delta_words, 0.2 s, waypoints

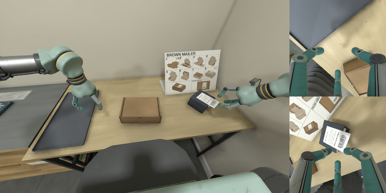R 421 387 347, -25 84 47, 37 54 -76, 37, tips 0 -27 147, 23 13 147, -23 13 146. L -272 390 324, 0 100 0, -3 0 100, 81, tips 0 49 147, 42 -24 147, -42 -24 146. Base. Camera 531, 0 72 70, 100 0 0

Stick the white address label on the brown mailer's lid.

R right 38 down 25 near 8 tipaway 7 ccw 3 tipleft 3 close 1t500500499i500500500m500500501 L left 1 away 1 tipaway 0 open 1t500500500i500500500m500500500 B500500500
